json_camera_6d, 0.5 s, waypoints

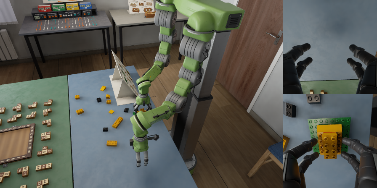R 8 123 1398, -2 76 65, 99 -7 11, 53, tips 19 -35 146, 18 35 147, -18 34 146, -18 -35 146. L -9 309 993, -3 76 65, 22 64 -74, 86, tips 18 51 146, 18 -51 146, -18 -51 146, -18 51 146. Base. Camera 1074, 2 -76 -65
{"right": {"position": [0.008, 0.123, 1.398], "rotation": [-0.130, -0.649, 0.750, 0.991, -0.068, 0.112], "gripper": 0.053, "thumb": [0.019, -0.035, 0.146], "index": [0.018, 0.035, 0.147], "middle": [-0.018, 0.034, 0.146], "ring": [-0.018, -0.035, 0.146]}, "left": {"position": [-0.009, 0.309, 0.993], "rotation": [0.976, -0.121, 0.184, 0.218, 0.640, -0.737], "gripper": 0.086, "thumb": [0.018, 0.051, 0.146], "index": [0.018, -0.051, 0.146], "middle": [-0.018, -0.051, 0.146], "ring": [-0.018, 0.051, 0.146]}, "base": [0.000, 0.000, 0.000]}

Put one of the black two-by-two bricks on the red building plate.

{"right": {"position": [0.011, 0.046, 1.332], "rotation": [-0.131, -0.649, 0.750, 0.991, -0.068, 0.114], "gripper": 0.054, "thumb": [0.019, -0.036, 0.146], "index": [0.018, 0.035, 0.146], "middle": [-0.018, 0.035, 0.146], "ring": [-0.018, -0.035, 0.146]}, "left": {"position": [-0.009, 0.308, 0.994], "rotation": [0.976, -0.120, 0.184, 0.218, 0.640, -0.737], "gripper": 0.086, "thumb": [0.018, 0.051, 0.146], "index": [0.018, -0.051, 0.147], "middle": [-0.018, -0.050, 0.146], "ring": [-0.018, 0.050, 0.146]}, "base": [0.000, 0.000, 0.000]}
